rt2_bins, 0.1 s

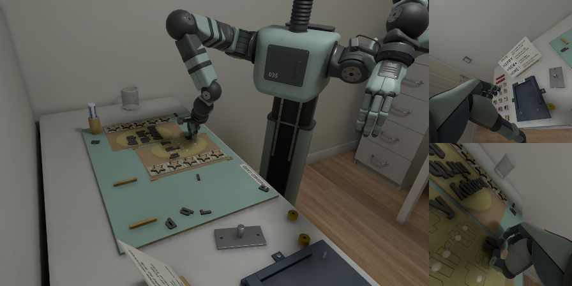R 283 -281 17, -1 0 -100, -65 -76 1, 1, tips 14 29 91, 17 46 92, 5 38 53, -9 36 46. L 505 296 346, 0 0 -100, -100 0 0, 81, tips 13 10 103, 18 -89 104, 3 -89 105, -11 -90 102. Base. Camera 1115 298 584, -75 -43 -50, -52 85 5

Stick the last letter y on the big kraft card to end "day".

0 128 128 128 127 126 125 255 128 128 128 128 128 128 128 128 128 128 128 128 128 128 128 128 128 128 0 128 128 128 128 128 128 128 128 128 128 128 128 128 128 128
